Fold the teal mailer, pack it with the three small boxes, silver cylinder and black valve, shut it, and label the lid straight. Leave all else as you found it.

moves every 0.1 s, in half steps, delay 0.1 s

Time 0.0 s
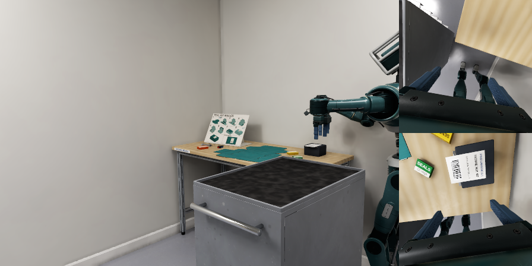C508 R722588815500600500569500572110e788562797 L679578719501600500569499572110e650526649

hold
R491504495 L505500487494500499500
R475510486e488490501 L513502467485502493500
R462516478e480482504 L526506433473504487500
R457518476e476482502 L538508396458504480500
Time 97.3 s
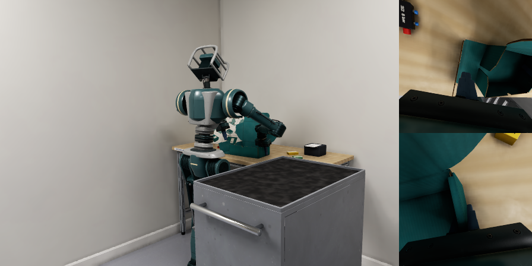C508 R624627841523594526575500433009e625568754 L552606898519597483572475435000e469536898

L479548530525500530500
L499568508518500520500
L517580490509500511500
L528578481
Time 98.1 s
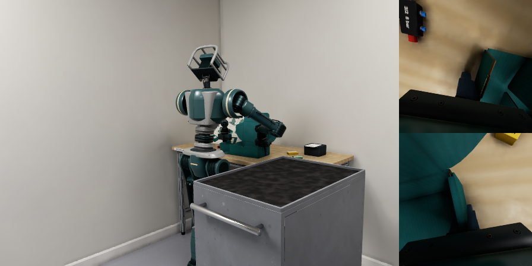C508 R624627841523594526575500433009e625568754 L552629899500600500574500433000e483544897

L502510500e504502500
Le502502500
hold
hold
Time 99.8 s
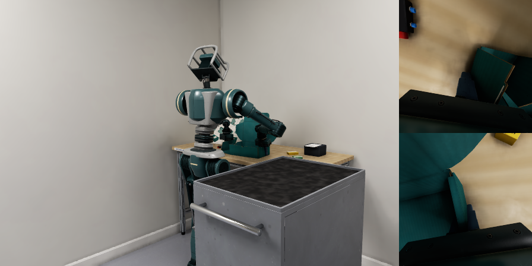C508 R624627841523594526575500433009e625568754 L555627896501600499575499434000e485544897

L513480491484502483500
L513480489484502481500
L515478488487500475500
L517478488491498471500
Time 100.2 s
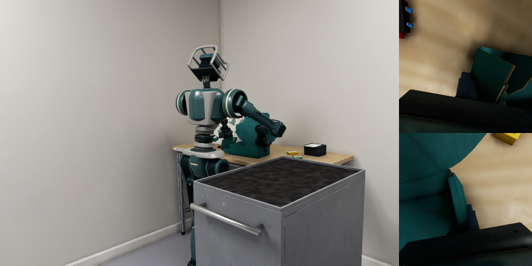C508 R624627841523594526575500433009e625568753 L556623895512599491574485434000e480543898

L521476488491496467500
L523476490492496465500
L525476489492494463500
L527476487492492463500
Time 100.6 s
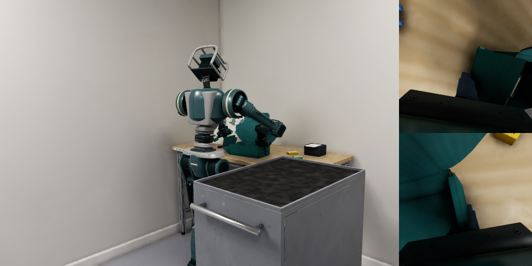C508 R624627841523594526574500433009e625568753 L560618893537592485569463438000e467543897

L527478487490490463500
L527480487490490463500
L525484489493490467500
L523488490493490473500
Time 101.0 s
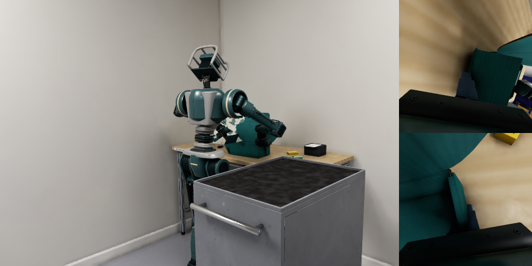C508 R624627841523594526574500433009e625568753 L565613890561578483560441446000e460546894

L521492490494492477500
L519494490494492479540
L512498495495494486540
L506500499498498496540
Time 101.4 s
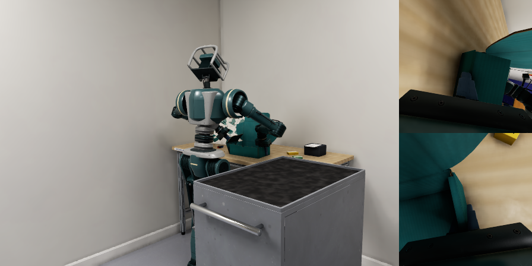C508 R625627841523594526574500433009e625568753 L568611888574566485553430452005e458548893

L504500502500500500540
L502500502500500500540
L502500504500500500540
L502500504500500500533
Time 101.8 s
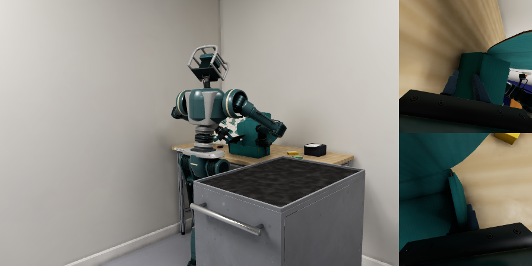C508 R625627841521594528575503433009e625568752 L568612888574566485553429453041e458548893

hold
hold
L502496502498500498500
hold
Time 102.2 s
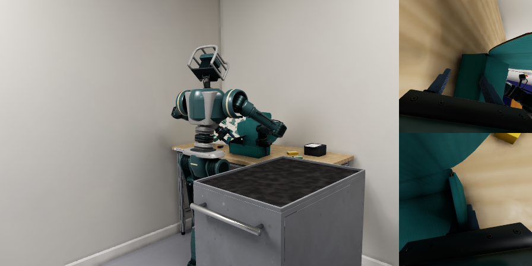C508 R625627841523594526574500433009e625568753 L569611888574565485552429452070e458548893

hold
hold
L502500498
L504496498498500500500
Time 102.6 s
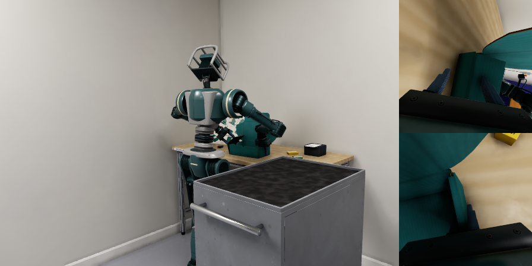C508 R625627841524594526574500433009e625568754 L568611888574565484552429453070e458548893

L504494498498500498500
L508492497
L522488484
L537484470
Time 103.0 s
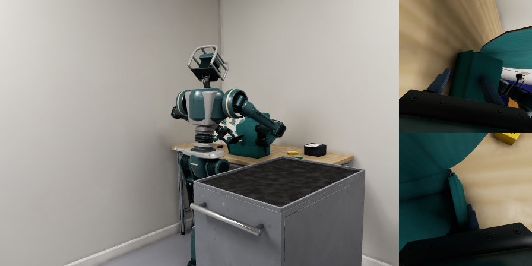C508 R625627841523594526574500433009e625568754 L569609888575564484552428454070e457547893

L541490468
L534496475e533502507
L524500482
L519502486
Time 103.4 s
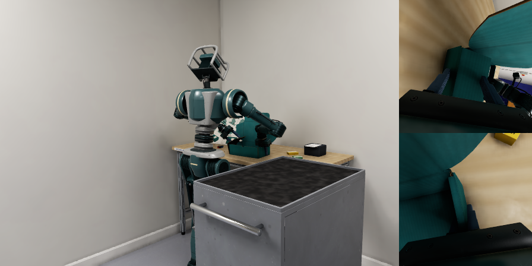C508 R624627841524594526574500433009e625568754 L576607881575564484552428453070e464548895

hold
L506502497
hold
hold
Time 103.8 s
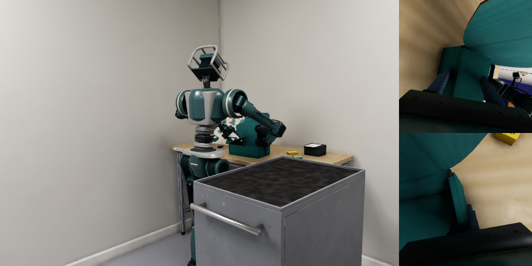C508 R624627841524594526574500433009e625568754 L578607879575564484552428453070e466549895

L508506499507500507497
L512510497514500517500
L516510496516500521500
L514510499516500521496
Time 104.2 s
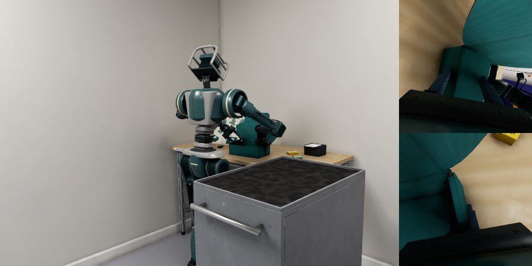C508 R624627841524594526574500433009e625568754 L579608879571569487555434450067e468549895

L510514499518500520500
L510514497522500522500
L508516497522500524500
L506518499520500524494
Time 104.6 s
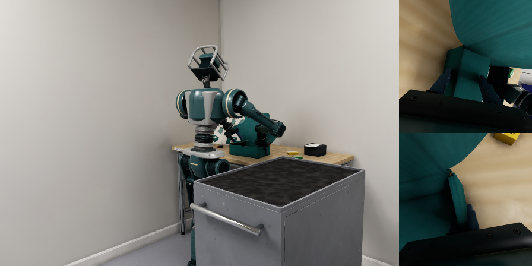C508 R625627841524594526574500433009e625568754 L580610878559581497565451442063e476549896

L504520500520500524500
L506520499518500522500
L506520499518500520500
L504520500518500520490
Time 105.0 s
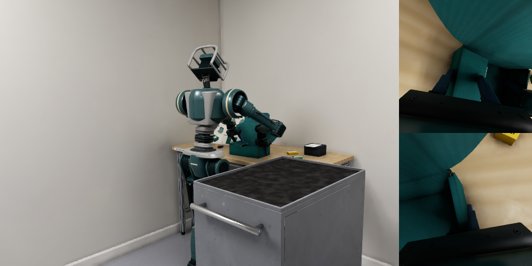C508 R625627841524594526574500433009e625568754 L581612878544589511572472436058e487548896

L502522502516500519500
L504522498512502517500
L502524498512502515500
L502524500509502513495
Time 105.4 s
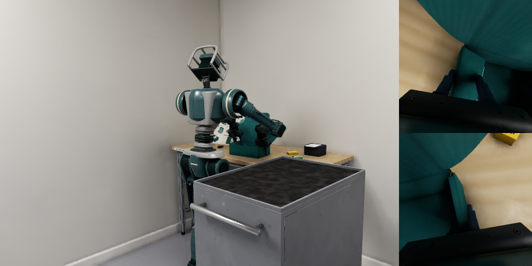C508 R625627841524594526574500433009e625568754 L580615879531592523574491434049e495548894

L500532502505500510500
L500538500500500504490
L496536502498502500490
L496530500496502498490
